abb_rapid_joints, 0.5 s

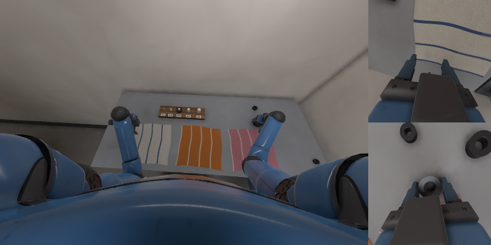R joints 33 20 79 7 -74 -16, 568 -505 820, 41 -13 -90, -30 -95 0, 58. L joints 18 0 121 0 -109 -108, 439 329 892, 20 6 -98, -98 1 -20, 66. Torso joints 677. Base. Camera 96 4 1586, 50 3 -87, 6 -100 0
T_ROB_R: MoveAbsJ [33.3,19.5,78.9,7.0,-74.2,-16.2], vmax, fine, tool0;
T_ROB_R: g_MoveTo 58.3;
T_ROB_L: MoveAbsJ [17.7,0.3,120.8,0.3,-109.0,-107.7], vmax, fine, tool0;
T_ROB_L: g_MoveTo 66.0;
Set_torso [677.2];
Set_base [0.0,0.0,0.0];

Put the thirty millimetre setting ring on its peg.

T_ROB_R: MoveAbsJ [28.3,18.0,91.8,6.1,-85.4,-13.3], vmax, fine, tool0;
T_ROB_R: g_MoveTo 48.4;
T_ROB_L: MoveAbsJ [17.8,0.3,120.8,0.3,-109.0,-107.8], vmax, fine, tool0;
Set_base [0.2,0.1,0.0];
